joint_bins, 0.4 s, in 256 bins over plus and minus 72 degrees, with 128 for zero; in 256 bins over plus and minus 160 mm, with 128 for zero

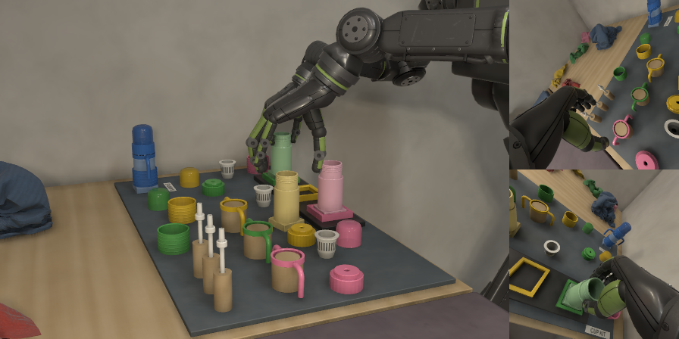R joints -24 51 19 123 41 -66 23, 372 -408 129, 0 0 -100, 99 -11 0, 39, tips 15 19 124, 21 73 126, 4 74 126, -12 67 122, -28 69 109. L joints 81 36 -87 91 -115 55 -149, 574 96 219, 0 -1 -100, -87 50 0, 68, tips 15 -6 125, 21 -88 125, 4 -88 125, -12 -89 122, -28 -91 108. Torso joints 458. Base. Camera 939 912 470, -34 -90 -28, -94 35 -1

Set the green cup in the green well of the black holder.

128 127 127 127 127 130 128 63 128 128 128 128 128 128 128 128 128 128 128 128 128 128 128 128 128 128 128 128 128 128 180 128 128 128 128 128 128 128 128 128 128 128 128 128 128 128 128 128 128 128
